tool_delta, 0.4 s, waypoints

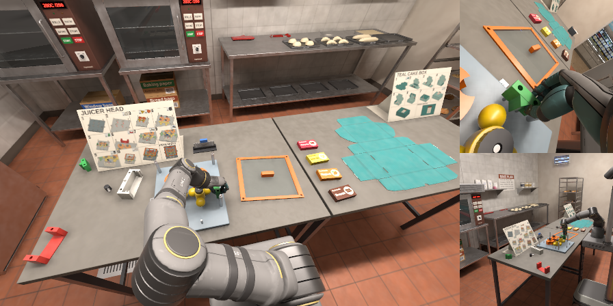R -49 629 379, -1 100 3, 97 0 23, 13, tips 12 27 104, 17 53 105, 3 52 105. Base. Head -12 47. Camera 712, 0 73 68, 100 0 0

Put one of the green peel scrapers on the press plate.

R499500525500500501488t501516494i500489496m500494497 B500500500
